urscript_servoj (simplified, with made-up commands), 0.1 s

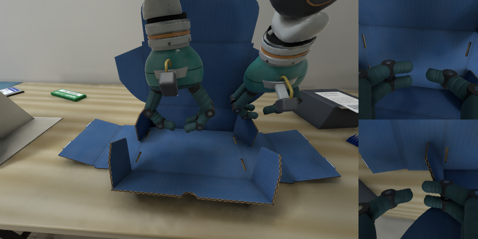R joints 87 54 -86 115 59 -84 1, 471 -183 874, 35 -23 -91, 16 97 -18, 13, tips 0 -16 130, 12 13 130, -12 15 131. L joints 97 37 -90 99 92 -66 -14, 417 -4 873, -1 -11 -99, 9 99 -12, 17, tips 0 19 132, 12 -15 130, -12 -15 131. Torso joints 475. Base. Head 0 34. Camera 194 0 1046, 83 0 -56, 0 -100 0
right: servoj([1.5120, 0.9490, -1.5048, 2.0048, 1.0304, -1.4738, 0.0243])
right: rq_move(229)
right: set_thumb([0.000, -0.016, 0.130])
right: set_index([0.012, 0.013, 0.130])
right: set_middle([-0.012, 0.015, 0.131])
left: servoj([1.6999, 0.6390, -1.5766, 1.7252, 1.6026, -1.1530, -0.2361])
left: rq_move(220)
left: set_thumb([0.000, 0.019, 0.132])
left: set_index([0.012, -0.015, 0.130])
left: set_middle([-0.012, -0.015, 0.131])
set_torso([0.475])
set_base([0.000, 0.000, 0.0000])
set_head([0.0013, 0.6013])

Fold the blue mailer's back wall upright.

right: servoj([1.5043, 0.9284, -1.5205, 1.9794, 1.0130, -1.4763, 0.0295])
right: rq_move(207)
right: set_index([0.012, 0.035, 0.140])
left: servoj([1.7566, 0.7229, -1.5652, 1.8262, 1.6313, -1.2322, -0.2090])
left: rq_move(226)
left: set_thumb([0.000, 0.016, 0.130])
left: set_index([0.012, -0.015, 0.131])
left: set_middle([-0.012, -0.015, 0.130])
set_head([0.0042, 0.6006])
